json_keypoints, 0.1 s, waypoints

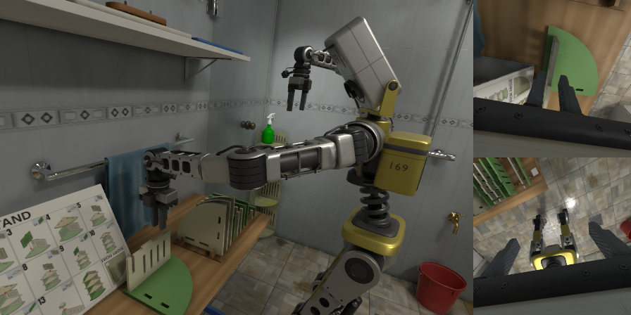R 348 -77 521, 0 0 -100, 0 -100 0, 110. L 472 512 168, 0 -1 -100, -99 -15 1, 21. Base. Camera -108 928 602, 57 -77 -28, -79 -61 8
{"right": {"points": [347.9, -77.1, 640.5, 347.9, -12.1, 520.5, 347.9, -142.1, 520.5]}, "left": {"points": [472.7, 513.5, 288.0, 451.7, 509.1, 168.1, 492.5, 515.4, 167.9]}, "base": [0.0, 0.0, 0.000]}

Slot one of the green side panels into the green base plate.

{"right": {"points": [348.2, -77.4, 640.6, 348.2, -12.3, 520.6, 348.2, -142.3, 520.5]}, "left": {"points": [481.5, 470.7, 322.2, 459.5, 465.3, 202.6, 500.7, 463.9, 202.2]}, "base": [-0.2, 0.0, 0.000]}
